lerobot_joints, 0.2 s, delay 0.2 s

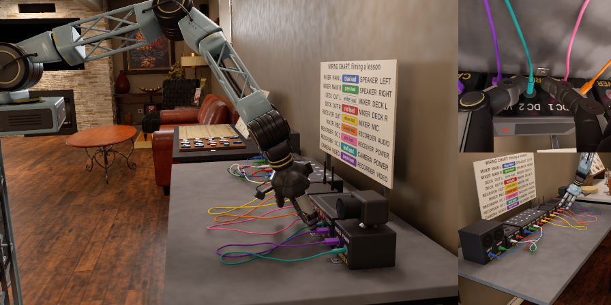R joints 12 71 -36 83 -92 -43 0, 798 -424 56, 42 4 -91, 7 99 8, 18, tips 0 -22 176, 30 125 157, 0 19 178, -30 123 159. Torso joints 644. Camera 284 -1398 469, 29 94 -20, 95 -30 -3
{"j1.pos": 12.4, "j2.pos": 70.5, "j3.pos": -36.0, "j4.pos": 82.5, "j5.pos": -91.6, "j6.pos": -43.3, "j7.pos": -0.2, "grip.pos": 12, "thumb_x.pos": 0.0, "thumb_y.pos": -22.0, "thumb_z.pos": 175.8, "index_x.pos": 30.3, "index_y.pos": 124.9, "index_z.pos": 156.8, "middle_x.pos": 0.0, "middle_y.pos": 19.0, "middle_z.pos": 177.8, "ring_x.pos": -30.3, "ring_y.pos": 122.5, "ring_z.pos": 159.0, "t1.pos": 643.5}

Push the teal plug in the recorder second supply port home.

{"j1.pos": 12.6, "j2.pos": 71.1, "j3.pos": -35.7, "j4.pos": 82.2, "j5.pos": -91.1, "j6.pos": -42.9, "j7.pos": -0.6, "grip.pos": 12, "thumb_x.pos": 0.0, "thumb_y.pos": -21.6, "thumb_z.pos": 175.8, "index_x.pos": 30.3, "index_y.pos": 124.2, "index_z.pos": 157.2, "middle_x.pos": 0.0, "middle_y.pos": 18.6, "middle_z.pos": 177.7, "ring_x.pos": -30.3, "ring_y.pos": 125.7, "ring_z.pos": 155.8, "t1.pos": 643.6}
